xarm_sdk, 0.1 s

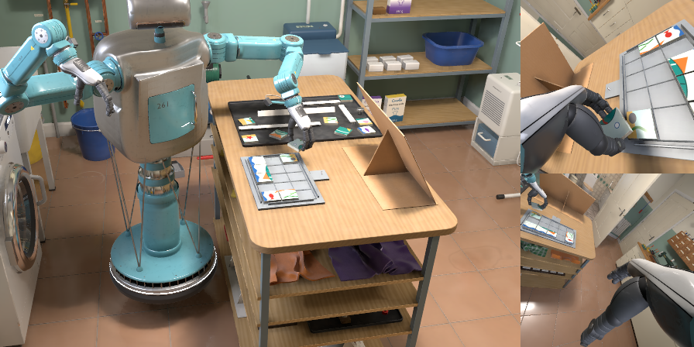R 361 -400 362, 0 0 -100, 92 38 0, 96, tips 15 -12 123, 21 106 124, 4 106 125. L 510 287 69, -8 0 -100, -100 -4 8, 50, tips 16 -13 124, 24 -78 125, 7 -78 125. Base. Camera 1771 -1066 1050, -63 58 -52, 67 74 2
right.set_servo_cartesian([360.6, -400.1, 362.1, -179.9, 0.1, 112.6])
right.set_gripper_position(850)
right.move_thumb(15.0, -12.0, 123.1)
right.move_index(21.2, 105.6, 124.3)
right.move_middle(4.1, 106.3, 125.3)
left.set_servo_cartesian([509.7, 286.8, 68.6, 175.5, 0.4, -87.8])
left.set_gripper_position(444)
left.move_thumb(15.6, -13.0, 124.1)
left.move_index(24.0, -78.2, 125.4)
left.move_middle(6.9, -78.1, 124.9)
base.move(0.0, 0.0, 0.0)

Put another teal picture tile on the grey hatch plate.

right.set_servo_cartesian([360.6, -400.2, 362.1, -179.9, 0.1, 112.6])
left.set_servo_cartesian([492.8, 238.5, 62.7, 174.6, 0.1, -104.8])
left.set_gripper_position(311)
left.move_thumb(16.3, -23.9, 123.1)
left.move_index(23.6, -72.9, 124.9)
left.move_middle(6.7, -72.7, 123.9)
base.move(0.1, 0.0, 0.0)
